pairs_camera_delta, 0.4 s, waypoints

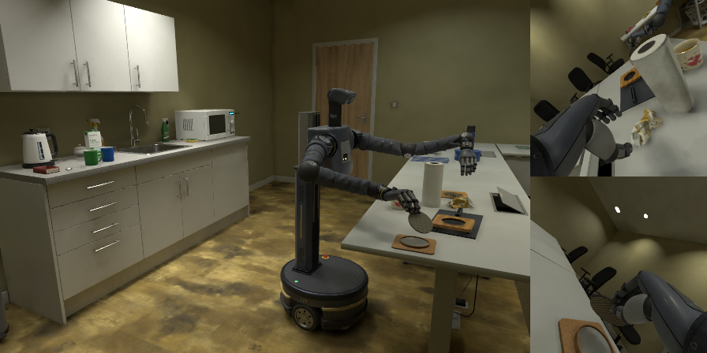R 593 140 1424, 34 77 -54, 34 -64 -69, 0, tips 15 39 125, 20 55 126, 4 54 125, -12 50 122, -28 51 109. L 1039 -18 1890, -7 100 -1, 38 4 93, 53, tips 15 -13 125, 21 -80 126, 4 -81 126, -12 -81 122, -28 -83 109. Base. Camera 1320, -2 -98 -22

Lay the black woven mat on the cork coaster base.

R: position x=-23 y=+29 z=-13 rotation rx=-4.5 ry=+3.6 rz=-1.1 grip=-1 thumb thumb_x=+0 thumb_y=+13 thumb_z=-5 index index_x=+0 index_y=-11 index_z=-4 middle middle_x=+0 middle_y=-1 middle_z=+0 ring ring_x=+0 ring_y=-2 ring_z=-1 little little_x=+0 little_y=+0 little_z=+0 | L: position x=+0 y=+0 z=+0 thumb thumb_x=+0 thumb_y=+0 thumb_z=+0 index index_x=+1 index_y=-1 index_z=+0 middle middle_x=+0 middle_y=+0 middle_z=+0 ring ring_x=+0 ring_y=+0 ring_z=+0 little little_x=+0 little_y=-1 little_z=+1 | base forward=+0 left=+0 turn_left=+0.0
